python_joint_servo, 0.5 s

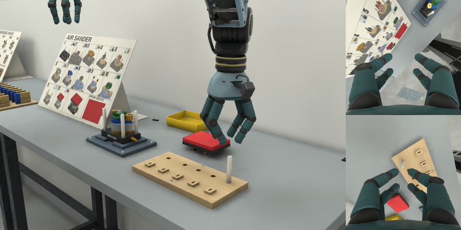R joints 65 79 -99 102 -103 59 56, 384 -405 996, -1 1 -100, -87 49 1, 18, tips 19 -17 131, 19 17 131, -19 17 131, -19 -16 131. L joints 93 61 -90 128 -87 91 -75, 373 189 1214, 0 0 -100, -79 -61 0, 44, tips 19 30 131, 19 -30 131, -19 -31 131, -19 30 131. Torso joints 930. Base. Camera -198 -835 1258, 67 68 -29, 71 -70 -1
right.servo_j([1.139, 1.371, -1.725, 1.779, -1.789, 1.032, 0.985])
right.gripper.move(0.018)
right.move_thumb(0.019, -0.017, 0.131)
right.move_index(0.019, 0.017, 0.131)
right.move_middle(-0.019, 0.017, 0.131)
right.move_ring(-0.019, -0.016, 0.131)
left.servo_j([1.628, 1.057, -1.573, 2.242, -1.521, 1.590, -1.300])
left.gripper.move(0.044)
left.move_thumb(0.019, 0.030, 0.131)
left.move_index(0.019, -0.030, 0.131)
left.move_middle(-0.019, -0.031, 0.131)
left.move_ring(-0.019, 0.030, 0.131)
torso.move(0.930)
base.move(0.000, 0.000, 0.000)

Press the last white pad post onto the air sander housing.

right.servo_j([1.174, 1.342, -1.808, 1.744, -1.796, 0.978, 1.005])
right.gripper.move(0.017)
right.move_thumb(0.018, -0.017, 0.131)
right.move_ring(-0.019, -0.017, 0.132)
